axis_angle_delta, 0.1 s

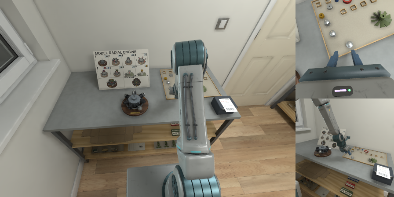R 655 -128 72, 57 -19 -80, -32 -95 -1, 42. Base. Head -5 48. Camera 2 143 768, 67 -6 -74, -9 -100 0

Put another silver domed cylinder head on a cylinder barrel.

position: 1.4 -2.4 -1.0; rotation: -0.12 -0.49 0.87 12.1
base: 0.0 0.0 0.0
